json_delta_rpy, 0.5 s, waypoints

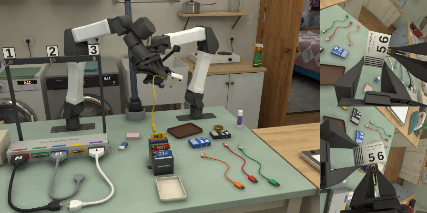R 312 76 294, 44 43 -79, 69 41 60, 10. L 279 97 260, 85 0 -53, 23 -90 37, 49. Camera 1367 -162 586, -91 19 -36, 21 98 0

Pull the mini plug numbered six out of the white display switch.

{"right": {"position": {"x": 0.5, "y": -1.4, "z": -2.7}, "rotation": {"roll": -0.5, "pitch": 0.0, "yaw": -0.1}, "grip": 0.00}, "left": {"position": {"x": -1.3, "y": 4.0, "z": -4.6}, "rotation": {"roll": 1.0, "pitch": 0.7, "yaw": 0.9}, "grip": 0.52}}
